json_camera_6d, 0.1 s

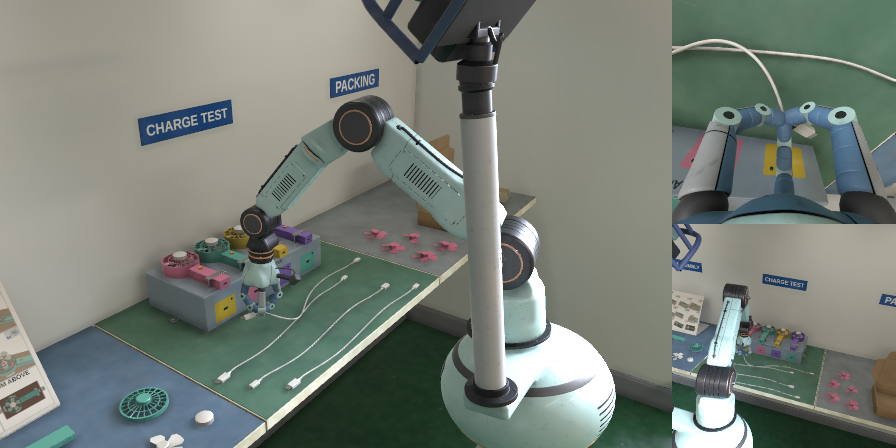R -185 221 1426, -5 93 37, -78 20 -59, 0, tips 0 -6 133, 7 4 134, -5 3 133. Base. Camera 796, -1 -92 -38
{"arm": {"position": [-0.185, 0.221, 1.426], "rotation": [0.626, 0.317, -0.713, -0.779, 0.200, -0.595], "gripper": 0.000, "thumb": [0.000, -0.006, 0.133], "index": [0.007, 0.004, 0.134], "middle": [-0.005, 0.003, 0.133]}, "base": [0.000, 0.000, 0.000]}

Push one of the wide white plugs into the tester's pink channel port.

{"arm": {"position": [-0.160, 0.216, 1.438], "rotation": [0.403, 0.376, -0.834, -0.913, 0.100, -0.396], "gripper": 0.012, "thumb": [0.000, 0.010, 0.119], "index": [-0.015, -0.008, 0.112], "middle": [0.016, -0.009, 0.111]}, "base": [0.000, 0.000, 0.000]}
